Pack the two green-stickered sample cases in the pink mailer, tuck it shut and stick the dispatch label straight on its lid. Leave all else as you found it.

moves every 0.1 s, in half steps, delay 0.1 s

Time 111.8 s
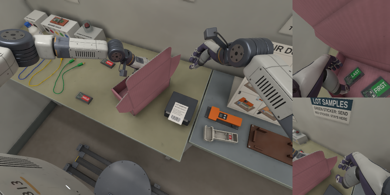C562 R533615350450586507525507597019t516532623i521565624m504568624r488571622l472573610e564566242 L483660368500600500401500486062t515492625i521415626m504415626r487415622l473413609e385583348

R508502506499498504500t499492502 L486496503500516500500t500488500i500512500m500512500r500512500l500512500
R511504512500496508500i500502500 L472494505500528500500m500512500r500512500l500511500
R509502510 L466494504500536500500t500499500i500501500m500501500r500505500l500505500
L466496504498538500500t500493499i500503499m500502499r500503500l500503500e485508498
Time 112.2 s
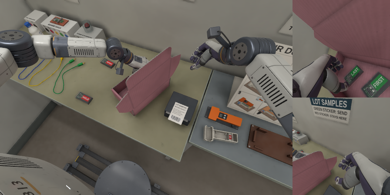C562 R535615352447585506523508597032t515524625i521570626m504571626r488571622l472573610e563568243 L480659369500600500400500500041t515482625i521426626m504426626r487426622l473424609e381584348

L466494504500538500500t500497500i500503500m500503500
L468492504500538500500t500496500
R502500500 L469492501500538500500t500497500i500502500m500501500
L470490503500538500500t501489498i500506499m500503499
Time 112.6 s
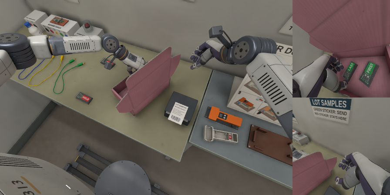C562 R535615352447585506523508597032t515523625i521570625m504571626r488571622l472573610e564568243 L473658370500600500404500527035t515479624i521428626m504428626r487428622l473426609e379586347

L468490504500538500500t500499500i500501500m500501500
L466490504500538500500t500502500i500499500
L466492504500536500500
L468492506500536500500m500499500
